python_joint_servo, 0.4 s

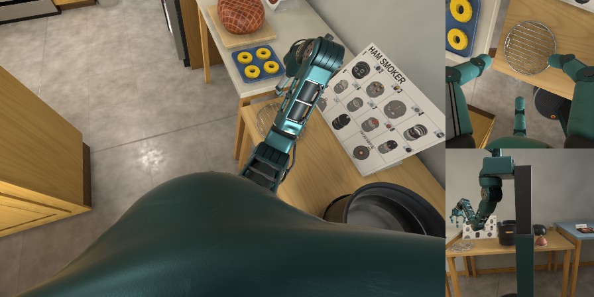R joints 40 40 99 24 -88 150, 544 -327 270, 24 -18 -95, -97 2 -25, 95, tips 0 -56 152, 48 28 152, -49 28 153. Torso joints 642. Base. Camera 91 -11 776, 44 -8 -89, -17 -99 0
arm.servo_j([0.697, 0.697, 1.735, 0.415, -1.538, 2.614])
arm.gripper.move(0.095)
arm.move_thumb(0.000, -0.056, 0.152)
arm.move_index(0.048, 0.028, 0.152)
arm.move_middle(-0.049, 0.028, 0.153)
torso.move(0.642)
base.move(0.000, 0.000, 0.000)

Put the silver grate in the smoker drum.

arm.servo_j([0.648, 0.637, 1.525, 0.277, -1.370, 2.755])
arm.gripper.move(0.096)
arm.move_thumb(0.000, -0.057, 0.152)
arm.move_index(0.048, 0.027, 0.152)
arm.move_middle(-0.048, 0.028, 0.152)
